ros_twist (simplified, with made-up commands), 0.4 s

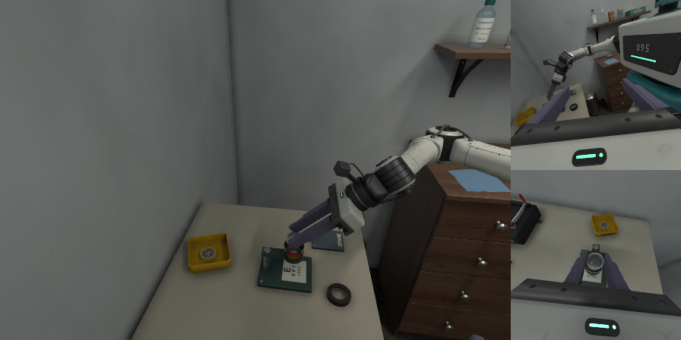R 562 -319 954, 71 -6 -70, -8 -100 0, 41. L 337 58 1119, -31 -93 -22, -94 33 -8, 128. Camera 615 218 1448, 6 -86 -51, -100 -6 -2

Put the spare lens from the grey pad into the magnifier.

right_twist: {linear: {x: 0.001, y: 0.003, z: -0.001}, angular: {x: 0.00, y: 0.00, z: 0.00}}
right_gripper: {position: 0.031}
left_twist: {linear: {x: 0.000, y: 0.000, z: 0.000}, angular: {x: 0.00, y: 0.00, z: 0.00}}
left_gripper: {position: 0.128}
